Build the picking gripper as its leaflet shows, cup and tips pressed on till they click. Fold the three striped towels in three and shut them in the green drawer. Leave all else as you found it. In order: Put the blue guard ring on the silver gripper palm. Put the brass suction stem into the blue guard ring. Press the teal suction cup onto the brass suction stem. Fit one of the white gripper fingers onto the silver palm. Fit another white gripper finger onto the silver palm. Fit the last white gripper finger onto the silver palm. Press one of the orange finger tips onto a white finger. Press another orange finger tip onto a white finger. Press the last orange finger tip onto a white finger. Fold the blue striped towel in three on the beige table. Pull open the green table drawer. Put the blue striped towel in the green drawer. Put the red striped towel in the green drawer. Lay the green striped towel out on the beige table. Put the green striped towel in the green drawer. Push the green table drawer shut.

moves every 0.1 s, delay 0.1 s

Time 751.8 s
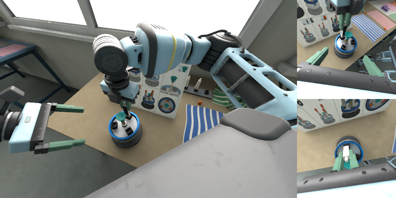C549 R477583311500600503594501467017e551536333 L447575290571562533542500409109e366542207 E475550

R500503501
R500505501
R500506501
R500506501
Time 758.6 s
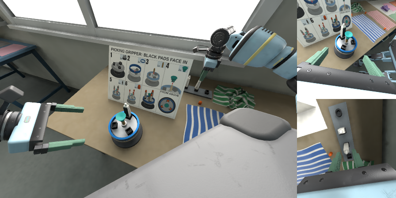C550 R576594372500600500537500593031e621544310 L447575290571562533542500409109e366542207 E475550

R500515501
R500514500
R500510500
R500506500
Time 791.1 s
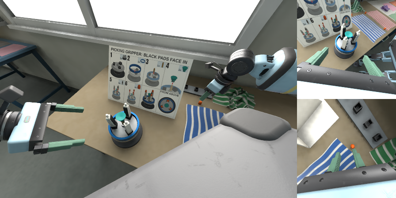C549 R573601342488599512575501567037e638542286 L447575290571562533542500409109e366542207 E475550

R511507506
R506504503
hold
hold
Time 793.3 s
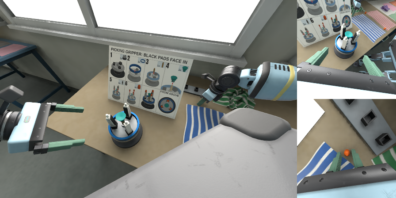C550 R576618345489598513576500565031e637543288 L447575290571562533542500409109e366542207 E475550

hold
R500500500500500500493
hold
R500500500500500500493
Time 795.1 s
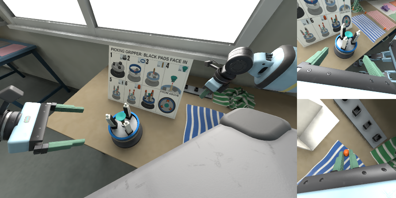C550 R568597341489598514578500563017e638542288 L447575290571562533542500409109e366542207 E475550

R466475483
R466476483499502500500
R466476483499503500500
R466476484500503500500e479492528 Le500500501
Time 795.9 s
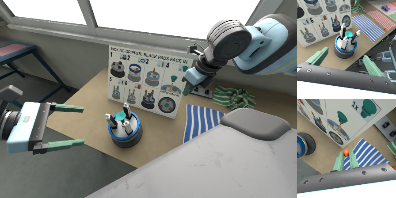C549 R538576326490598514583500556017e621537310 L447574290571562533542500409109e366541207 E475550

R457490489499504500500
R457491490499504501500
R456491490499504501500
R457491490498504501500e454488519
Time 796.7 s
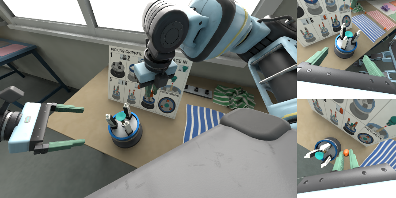C550 R500568317491599512589502545017e580528331 L447575290571562533542500409109e366541207 E475550

R461500492
R466503494
R472505495
R478505497
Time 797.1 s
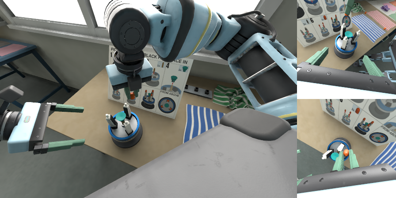C550 R483568313491599512590503543017e562526332 L447575290571562533542500409109e366541207 E475550

R485504498
R490503498500500500500
R495501499
hold
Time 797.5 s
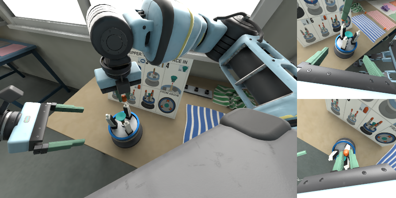C550 R477570312491599512590503543017e554527332 L447575290571562533542500409109e366541207 E475550

hold
R500501500
R500503500
R500506499
R500507498
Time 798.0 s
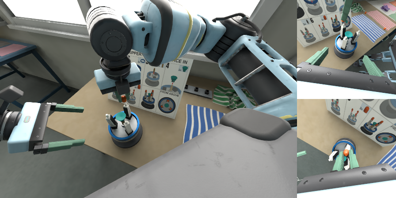C550 R477571312491599512590503543017e554527332 L447575290571562533542500409109e366541207 E475550

R500506498
R500504499
hold
hold
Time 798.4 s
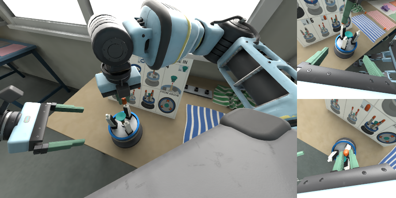C550 R477573311491599512590503543017e554528332 L447575290571562533542500409109e366541207 E475550

hold
R501501500
R502501500
R502501500
R502501500
hold
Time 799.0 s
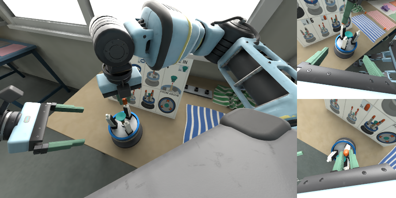C550 R478574311491599512590503543017e554529332 L447575290571562533542500409109e366541207 E475550

hold
hold
R501501500
hold
hold
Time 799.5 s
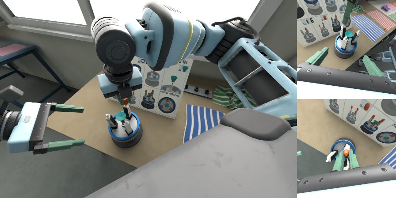C550 R478574311491599512590503543017e555529332 L447575290571562533542500409109e366541207 E475550

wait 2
R500502500
R500503500e502497500
R500504500e502498500
R500502500
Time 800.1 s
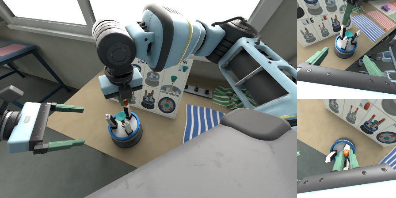C550 R478575311491599512590503543017e555529332 L447575290571562533542500409109e366541207 E475550

R500502500
hold
R500501500
hold
hold
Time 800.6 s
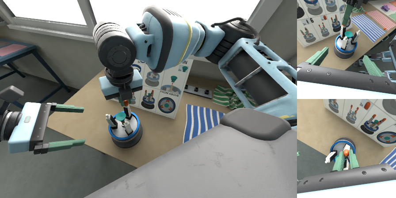C550 R478576311491599512590503543017e555529332 L447575290571562533542500409109e366541207 E475550

R500501500
hold
R500502500
R500503500
R500504500
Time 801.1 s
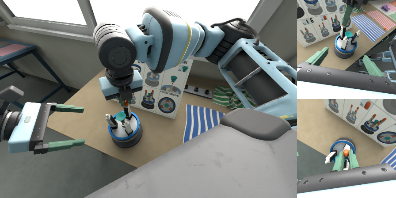C550 R478576311491599512590503543017e555529332 L447575290571562533542500409109e366541207 E475550

R500504500
R500504500
R500504500
R500505500
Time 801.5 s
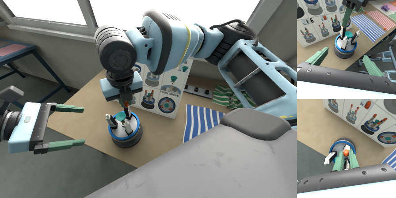C549 R478578312491599512590503543017e555530332 L447575290571562533542500409109e366541207 E475550

R500506500
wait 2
R500505500
R500504500
R500502500
R500500499
R500497499
R500495500
R500495500
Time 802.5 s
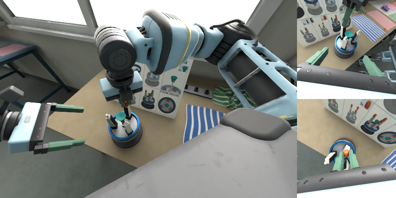C550 R478577312491599512590503543017e555530332 L447575290571562533542500409109e366541207 E475550

R500497500
hold
hold
hold
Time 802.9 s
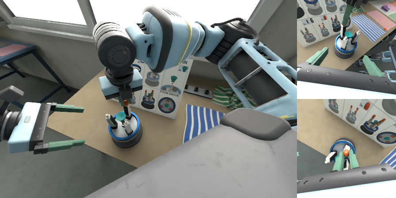C550 R478576312491599512590503543017e555529332 L447575290571562533542500409109e366541207 E475550

R500501499
R500502499
R500504500
R500505500
R500504500
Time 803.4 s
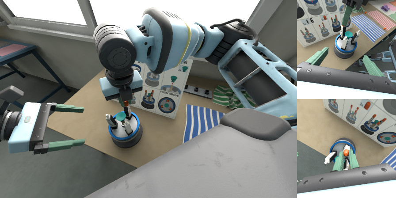C550 R478577312491599512590503543017e555530332 L447575290571562533542500409109e366541207 E475550

R500503500
hold
hold
R500501500
R500500500
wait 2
R500500500500500500517
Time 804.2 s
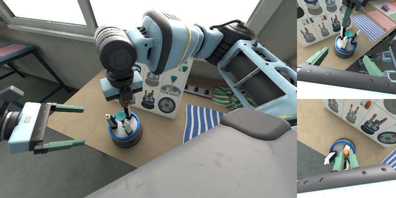C550 R478577312491599512590503543017e555530332 L447575290571562533542500409109e366541207 E475550

hold
hold
hold
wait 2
R500495500
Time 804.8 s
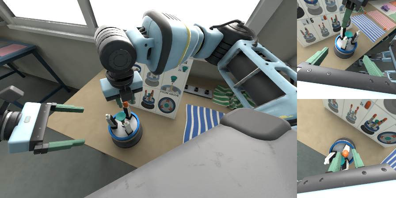C550 R478577312491599512590503543034e555530332 L447575290571562533542500409109e366541207 E475550

R500488500500500500503
R501481500
R504477500
R516482503500501500500
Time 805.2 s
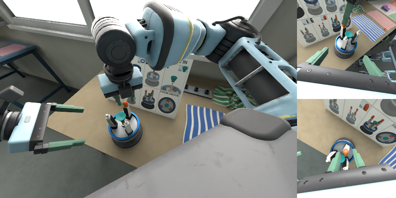C550 R478573312491599512590503543037e555528332 L447575290571562533542500409109e366541207 E475550

R529489507501502500500
R538497509e538498499
R543502510500502500500
R545504510500502499500
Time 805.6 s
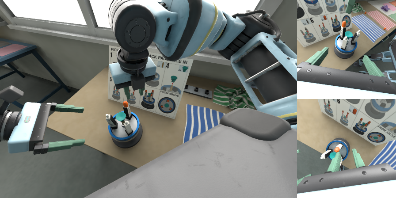C549 R489567314491599513591503542037e566525332 L447575290571562533542500409109e366541207 E475550

R545505510501502499500
R544505510
R544504510501502499500
R545505510e546506482
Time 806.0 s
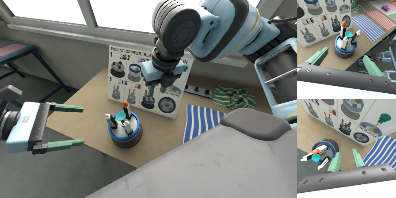C550 R509569319492599514592502539037e588529329 L447574290571562533542500409109e366541207 E475550

R545505511500502499500
R545505511
R544505510501502499500
R544505508501502499500
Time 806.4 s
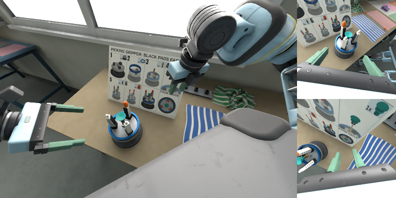C549 R529571324493599515593501537037e608533320 L447575290571562533542500409109e366541207 E475550

R545506507501502500500
R545508505501503500500
R545510504500504499500
R544511503500505499500
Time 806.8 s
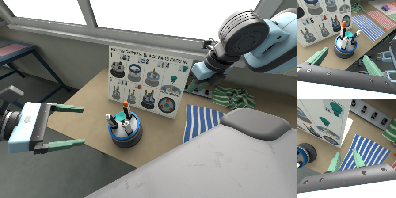C550 R549574327494598517594501533037e626538304 L447575290571562533542500409109e366541207 E475550

R545511502500505500500
R545511501500504500500
R544512501500504499500e520508458
R544512501500504499500e516509459
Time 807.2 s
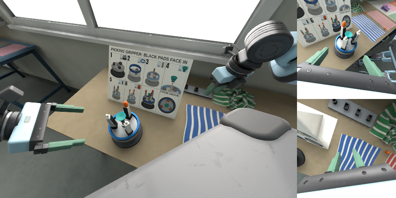C550 R569579328495598517596501527037e639541285 L447575290571562533542500409109e366541207 E475550

R544511502500504500500
R544512500500505500500
R544514498500505499500
R543515495500504499500
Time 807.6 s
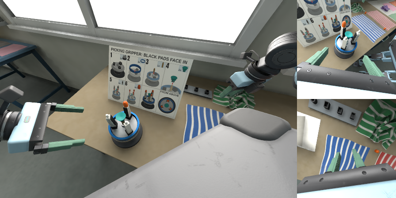C549 R588584329496598517598501520037e645543267 L447575290571562533542500409109e366541207 E475550

R540517492500503500500e503504463
R539520488500503500500e501506463
R538521486500503500500e499504465
R538521485500503499500e498503465
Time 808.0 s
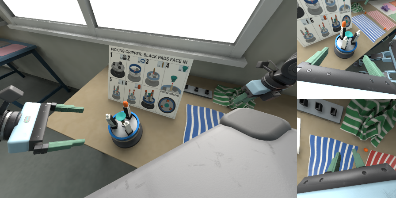C550 R606592326497598517599500515037e646545250 L447575290571562533542500409109e366541207 E475550

R537521485500503499500e497503468
R532517488500503500500e496503477
R526514490500502500500
R518510492
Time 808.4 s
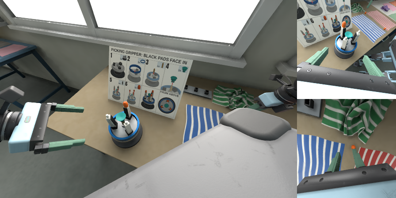C549 R622601320498598517599500511037e645546236 L447575290571562533542500409109e366541207 E475550

R511506495500501500500
R505504498
R502501500
hold
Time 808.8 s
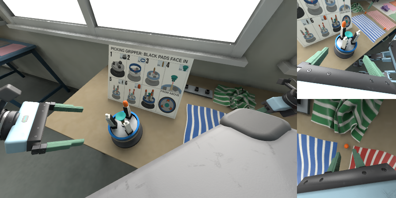C549 R628603317498599517600500510037e645545232 L447574290571562533542500409109e366541207 E475550

hold
R499503501
R499506502
R500510504
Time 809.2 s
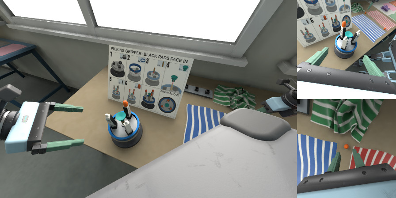C549 R628604318498599517600500510037e645545233 L447574290571562533542500409109e366541207 E475550

R500514505500500499497
R500516504e501506506
R499517503
R499517502
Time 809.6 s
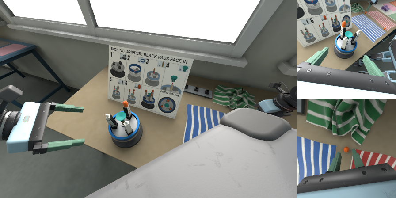C550 R628611320499599517600500509034e645547235 L447575290571562533542500409109e366542207 E475550

R500516501500500500497
R500512501
R500507500
R500503500
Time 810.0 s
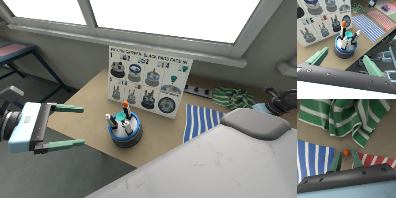C550 R628618320499599517600500510031e645548237 L447575290571562533542500409109e366541207 E475550

hold
hold
R500500500500500500493
hold
hold
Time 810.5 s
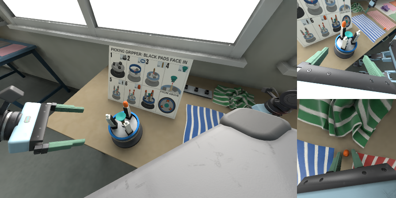C550 R628618320499599517600500509028e645548237 L447575290571562533542500409109e366541207 E475550

R500500500500500500493
hold
R500500500500500500493
hold
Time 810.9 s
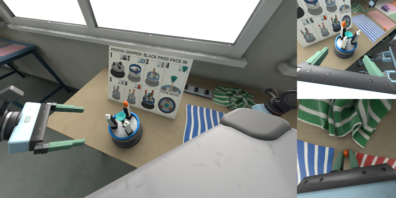C550 R628618320499599517600500509017e645548237 L447575290571562533542500409109e366541207 E475550

hold
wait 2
R500496500
R500491500
R500485499
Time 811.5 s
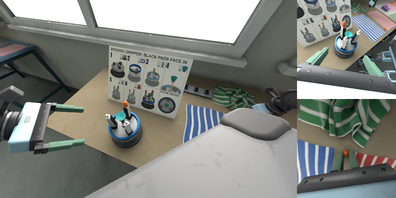C550 R628617320499599517600500509017e645548237 L447575290571562533542500409109e366541207 E475550

R499480500e500499496
R497475501e500499497 Le500501500
R493472502e500499502
R483472505500499500500
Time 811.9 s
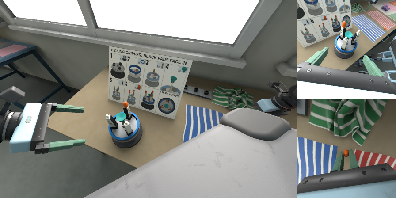C549 R627608320499599517600499510017e645547236 L447576290571562533542500409109e366541207 E475550

R473473509500498500500
R466478511500497500500
R462479511500497500500
R460480511500497501500e502499530
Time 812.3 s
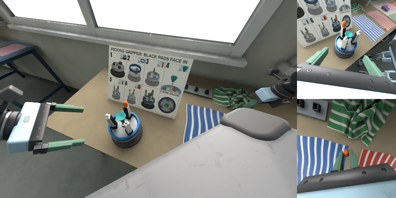C550 R614596324499598518599499513017e646545242 L447575290571562533542500409109e366541207 E475550

R461481511500497501500e500499534
R460482510500497500500e500498535
R459483507500496500500e497498537
R458485504500496500500e496498536
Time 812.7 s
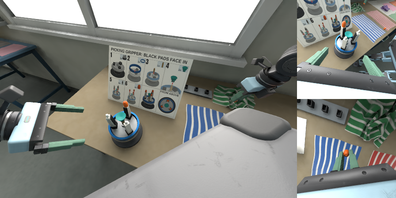C550 R596588328498598518598499518017e646545257 L447575290571562533542500409109e366542207 E475550

R457487501500496501500
R457488501500496501500
R456489500500496500500
R456489499500496500500
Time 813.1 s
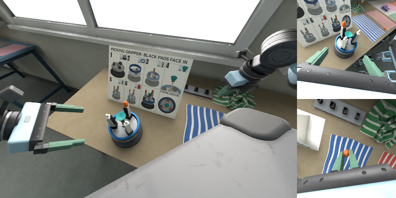C549 R578582328496598517597499523017e643543274 L447575290571562533542500409109e366542207 E475550

R455489498500495501500
R456489498499496501500
R456489498499496500500
R456489497500496500500
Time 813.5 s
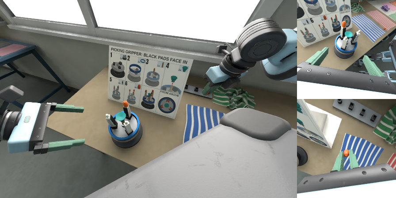C549 R558577327495599516596500530017e634540293 L447575290571562533542500409109e366542207 E475550

R457490496500496500500e468489538 Le500501500
R457490492500496501500
R458491489501497501500
R458492485501498501500
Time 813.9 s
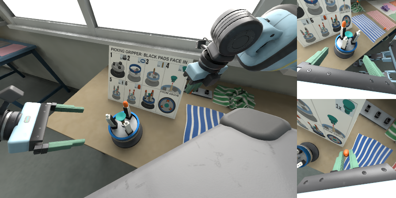C550 R539572324494598517594500535017e620535311 L447575290571562533542500409109e366542207 E475550

R458492483500498501500
R458493483500497501500e457486524
R459493483501497501500
R460493482501498501500
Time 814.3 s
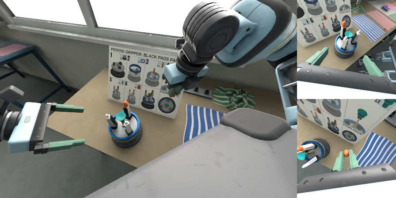C550 R521569317493598517592500538017e601531324 L447575290571562533542500409109e366542207 E475550

R459493482500498501500
R458493482500498501500
R459494481501498501500e452486507
R461497480501498501500
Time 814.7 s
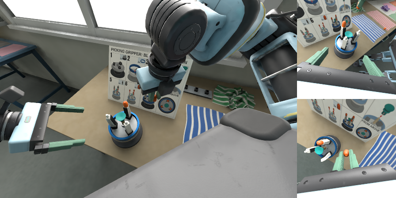C550 R503566309492598518591500541017e579525330 L447575290571562533542500409109e366542207 E475550

R464501479
R469506478
R474509479
R479509482
